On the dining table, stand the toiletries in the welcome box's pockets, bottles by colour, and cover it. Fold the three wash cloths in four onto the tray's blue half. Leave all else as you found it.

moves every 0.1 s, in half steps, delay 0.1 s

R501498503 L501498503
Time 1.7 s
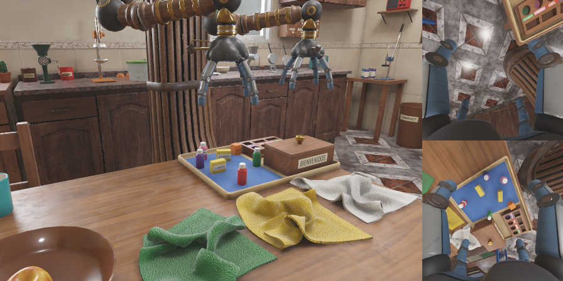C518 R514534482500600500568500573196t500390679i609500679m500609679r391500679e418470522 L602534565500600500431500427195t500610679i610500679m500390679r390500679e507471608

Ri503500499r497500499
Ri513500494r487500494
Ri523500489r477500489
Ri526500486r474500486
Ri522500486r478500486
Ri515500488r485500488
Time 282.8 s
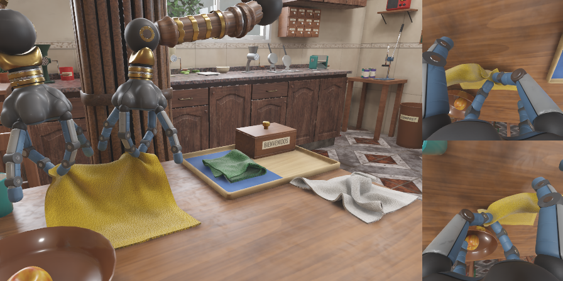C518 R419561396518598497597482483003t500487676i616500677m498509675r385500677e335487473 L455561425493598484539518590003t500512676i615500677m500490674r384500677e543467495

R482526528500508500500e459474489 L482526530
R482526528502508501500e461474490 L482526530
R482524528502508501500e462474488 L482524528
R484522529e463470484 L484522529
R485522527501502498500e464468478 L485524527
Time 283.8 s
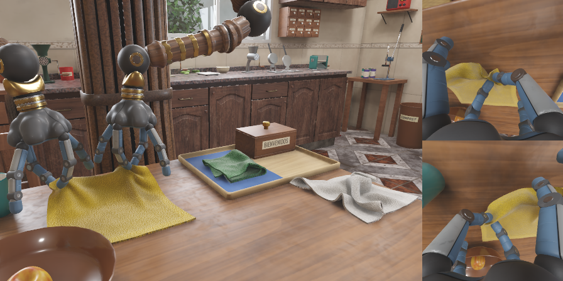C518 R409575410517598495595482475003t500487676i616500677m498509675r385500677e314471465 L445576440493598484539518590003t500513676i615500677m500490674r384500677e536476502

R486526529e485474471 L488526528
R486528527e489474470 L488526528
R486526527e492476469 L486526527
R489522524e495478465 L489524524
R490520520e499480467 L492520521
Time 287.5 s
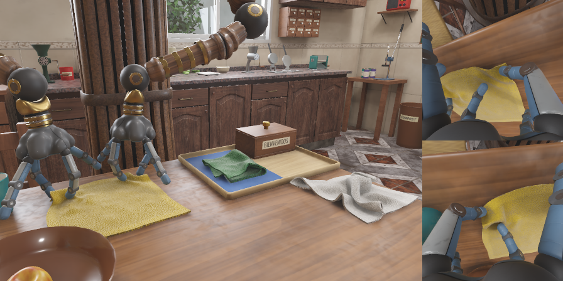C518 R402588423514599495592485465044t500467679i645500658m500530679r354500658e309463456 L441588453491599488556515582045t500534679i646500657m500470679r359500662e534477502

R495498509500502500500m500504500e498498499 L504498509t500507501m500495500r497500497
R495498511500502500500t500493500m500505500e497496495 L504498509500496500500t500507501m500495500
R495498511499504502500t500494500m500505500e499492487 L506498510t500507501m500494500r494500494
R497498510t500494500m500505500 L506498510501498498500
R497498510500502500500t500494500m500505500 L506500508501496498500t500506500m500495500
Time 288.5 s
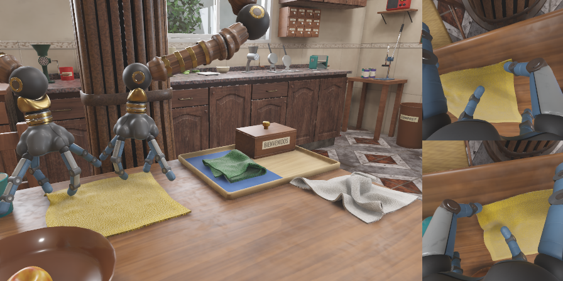C518 R399588428513599494591486461067t500456679i645500658m500543679r354500658e307462458 L443588457493599488551514585070t500547679i646500657m500457679r360500663e536478505

Lt500498500
R499498502 Lt500498500
Lt500498500
Rm500499500 Lt500498500m500501500
R499494502t500501500m500497499 L503496503t500497499m500502499r494500495
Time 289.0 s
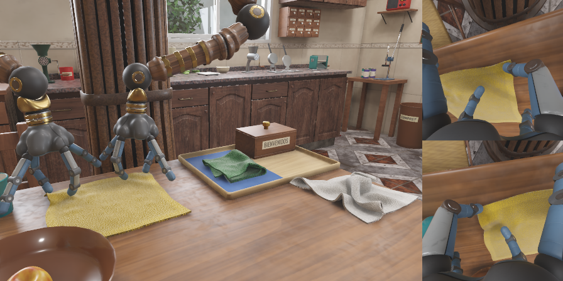C518 R399588427513599494591486461066t500457679i645500658m500543679r354500658e307462459 L443588457493599488551514585067t500544679i646500657m500457679r360500663e536478505

R499490502500502500500t500500501m500499500 L506492502499498502500t500494498i497500503m500508498r496500496
R499482502t500502500m500497499e495488486 L513484499499496502500t500499499i499500500m500500501r495500495
R501474502t500507498i496500504m500490497r504500504e495478472 L521476499500492500500t500496499i498500502m500505499r498500498
R502468501t500501500i501500500m500500501r499500500e493476473 L527468499502486501500t500501501i501500499m500497501r497500498
R502466499m500502501 L529464500502484501500i504500496
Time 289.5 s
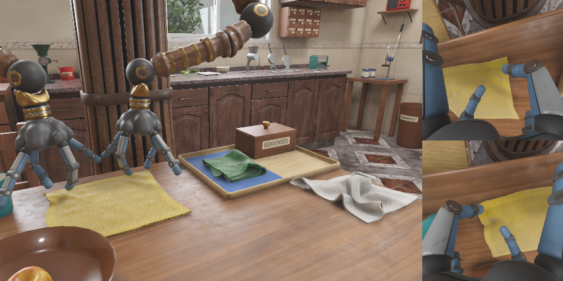C518 R399584427513599494591486460056t500461678i645500659m500536677r355500659e305459456 L446584457493599488547514587058t500540678i642500661m500462678r355500658e539477506

R504464499t500497501 L533464499502482501500i503500497
R505464497t500499500 L535464499502480501500i503500497
R508468494 L538468496504478501500i504500496r499500499
R508472492 L537474493503478503500
R509482488 L534482490501478502500
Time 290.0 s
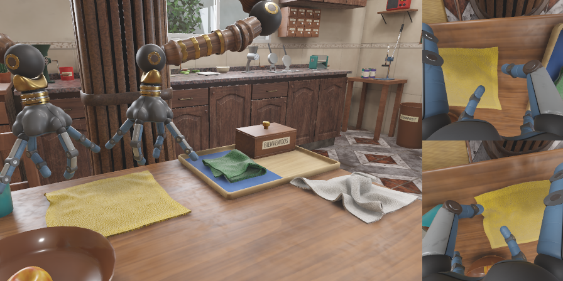C518 R400574426513599494591486460062t500459679i645500659m500541679r355500659e303454453 L456574455494599489529512595062t500541679i643500660m500459679r355500659e547475511

R511490489 L530490487502476501500i503500497r498500498
R511494489 L525496484504476501500
R512496487 L520500480504476501500
R512500485 L513500474502474501500
R512500485 L505498474502474501500i503500497e482512499
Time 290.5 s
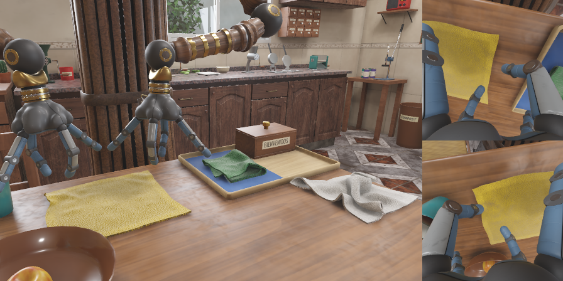C518 R404573421513599495591486460062t500459679i645500659m500541679r355500659e305454449 L463573449495599491504509599062t500541679i642500661m500459679r356500659e547477517

R512498485501502502500 L501498471502472501500
R514498485501506502500 L498498470502472501500
R514498485501510502500 L494500469501474502500i503500497
R514498485503512503500 L491500471501474502500
R514500485503512503500 L491500473502474501500i503500497
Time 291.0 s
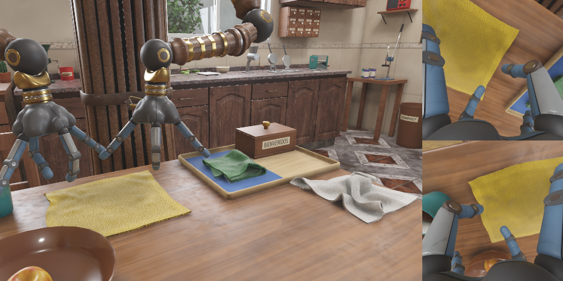C518 R407573416511599496588488455062t500459679i645500659m500541679r355500659e309457447 L462573441495600492480506598062t500541679i640500662m500459679r356500660e541480517

R515502483503514503500 L490502477502474501500i503500497
R512504485503516503500 L491502479501474502500i503500497
R510504484503514503500 L492504485501476502500i503500497e476510496
R513504489503514503500 L496504491500476500500e480508497
R511506489505516503500 L499506496500476500500i505500496
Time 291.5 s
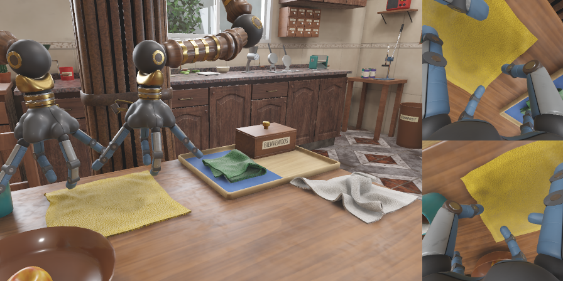C518 R410574412508600499582493443062t500459679i645500659m500541679r355500659e314461445 L460574435496600494456503590062t500541679i637500665m500459679r356500660e532484515

R511506490505514503500 L498506499501478502500
R508504492503514503500 L500506500501478502500
R508504494503514503500 L501506502502480501500i505500496
R506504493503512503500 L501504502502482501500i504500496
R505504497503510503500 L499504504500482500500
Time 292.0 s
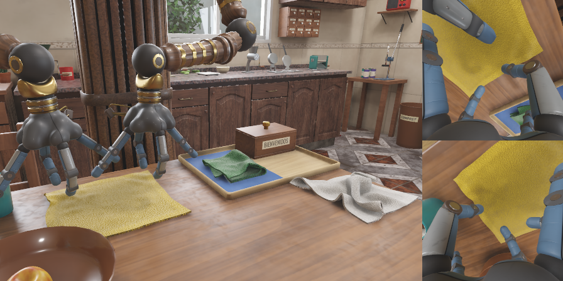C518 R412576409505600503573498432062t500459679i645500659m500541679r355500659e319466445 L460576434496600496438501579062t500541679i643500661m500459679r356500660e527487518

R503502497502510501500 L501502502500484500500i504500496
R502500501502508501500 L501500502501490502500i503500497
hold
hold
R498500499 L500500500i503500497
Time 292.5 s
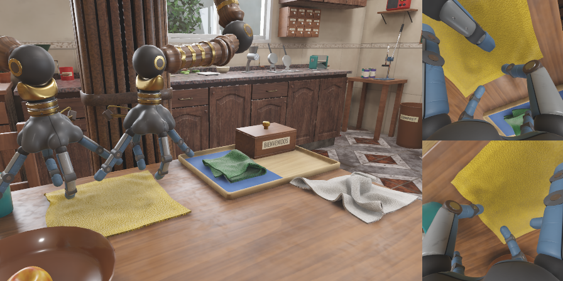C518 R413576408504600505568501427062t500459679i645500659m500541679r355500659e321468445 L460577434495600496431499572062t500541679i641500662m500459679r356500660e525489520

R497502495498500501500 L499502498499502498500
R494504492498502501500 L499504496i503500497
R492506492 L500506494501504498500i503500497
R490508489498504501500 L498510493501506498500i506500494
R491512487498506501500 L498512493501506498500i507500494
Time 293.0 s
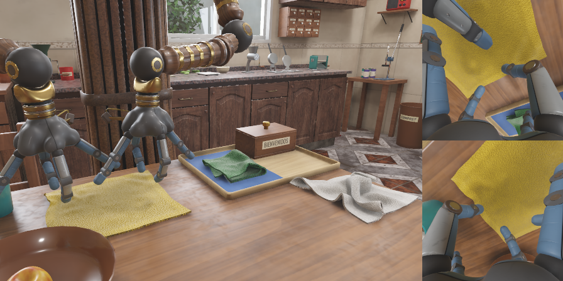C518 R411578406504600504568500426062t500459679i645500659m500541679r355500659e322468445 L459578432497600496433500574062t500541679i639500664m500459679r356500660e524488517

R492514490498504501500 L500512494501506498500e498492477
R494514492498504501500 L500514494501504498500i503500497e497492479
R495514495498504501500 L499516498500504500500i503500497e494494484
R499516498 L500516500500504500500
R500518500498502501500 L500518500i502500498
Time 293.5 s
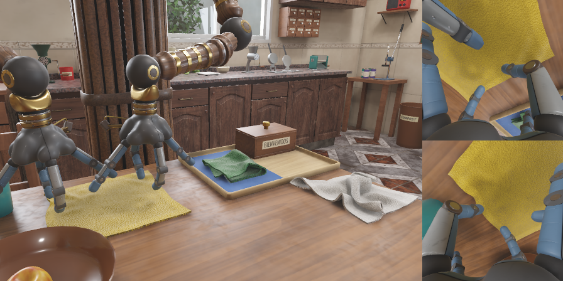C518 R409582403502600502564500424062t500459679i645500659m500541679r355500659e323469446 L459583431498600498436500577062t500541679i645500659m500459679r356500660e523487513

R500518500498504501500 L500520500500502500500
R500516500 L499516502
R500514500 L502514501500502500500
R499510502 L502510501
R501506502500502500500 L501506502
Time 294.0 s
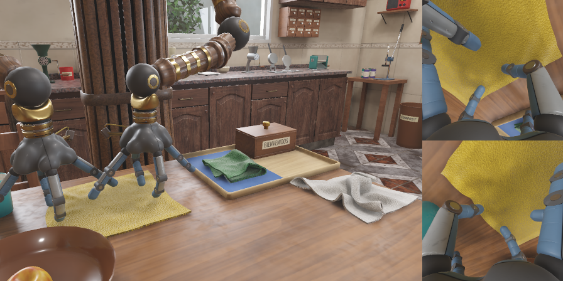C518 R409588402502600501563500422062t500459679i645500659m500541679r355500659e325471447 L459588430498600498438500578062t500541679i646500658m500459679r356500660e521487511

hold
hold
hold
R499502502 L499502502
R499506502 L499510502
L501512502
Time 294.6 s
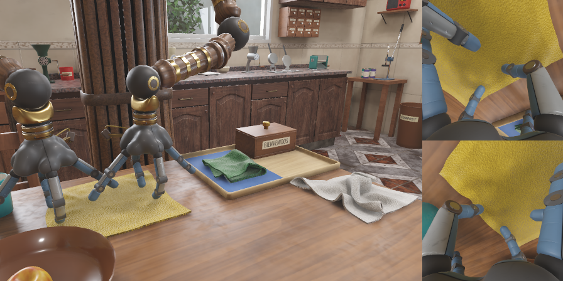C518 R409589402502600501562500422062t500459679i645500659m500541679r355500659e326471447 L459589430498600498438500578062t500541679i646500658m500459679r356500660e520487511

R501500502 L501508502
L501506502
R501500502
L501504502m500500501
R501502502
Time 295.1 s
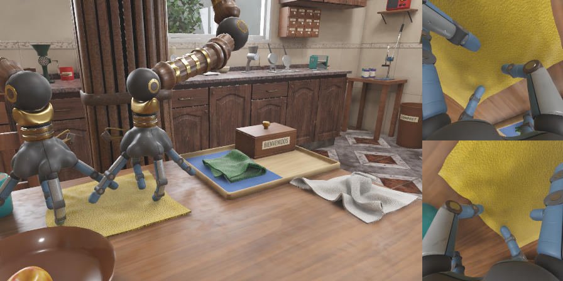C518 R409589402502600501562500422062t500459679i645500659m500541679r355500659e326472447 L459590430498600498438500578062t500540679i646500658m500459678r356500660e520487511

hold
Lm500500501
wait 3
R501504502t500500501 Lt500501501
hold
Rm501501501
hold
hold
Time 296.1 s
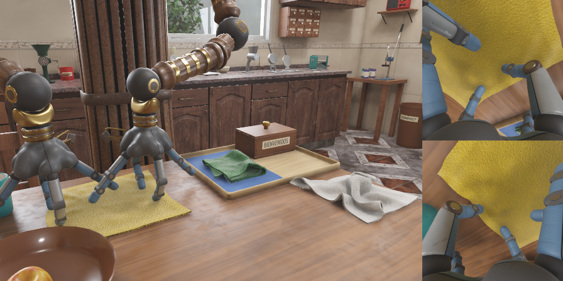C518 R409590402502600501562500422062t500459679i645500659m500540679r355500659e327472447 L459590430498600498438500578061t500541679i646500658m500460679r356500660e520487511

R501504502500500500500
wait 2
Rt500503499m500498499r499500499 Lt500498499m500503499r498500498
Rt500506498i499500501m500493498r501500501 Lt500495498i496500503m500508497r501500500
Rt500508497i494500505m500489496r506500505 Lt500492497i492500506m500511496r505500504
R499502502i490500508r509500508 Li492500506r508500506
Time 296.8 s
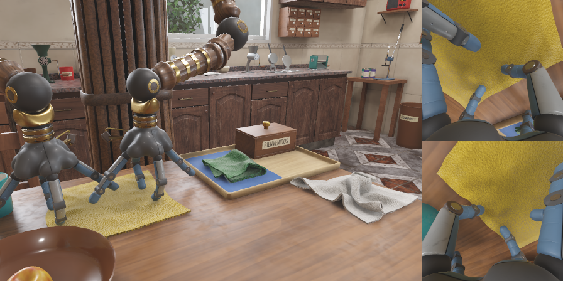C518 R409590402502600502562500422051t500464677i643500660m500535677r357500660e327472447 L459590430498600498438500578051t500536677i642500660m500466677r361500663e519487511

Rt500504499r509500507 Li492500506r507500505
Rt500503500i492500506m500497500r508500506 L501502502t500498500i492500506m500503500r505500503
R499502502i492500506m500498500r507500505 L501504502t500498500i492500505m500503500r501500501
Rt500502500i492500505m500498500 Li492500505
R501502502i494500504m500498500 L503504503499500498500t500498500i492500505m500503499r497500498
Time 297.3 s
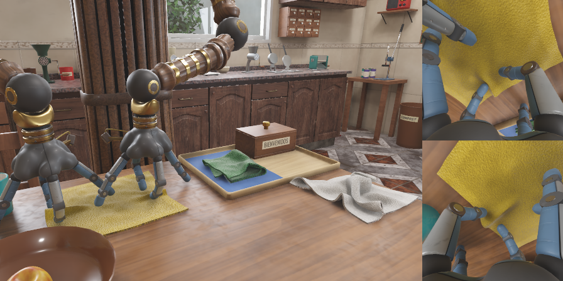C518 R409590402502600502562500422040t500469676i632500669m500529675r371500671e327472447 L458590430498600498438500578041t500532676i631500668m500471675r373500672e519487511

Rt500500501i499500501m500501501 Li493500504m500501500
Rt500498501i499500500m500503502r496500497 Lt500501501i494500504m500499501
Rt500498502i503500498m500504502r493500495 Lt500502502i495500503m500497502r496500497
R501504502t500501500i504500497m500499500 L502506501t500500501i497500502m500501500
Rt500503500i499500500m500496499r495500496 Lt500499501i496500502m500502500r496500497
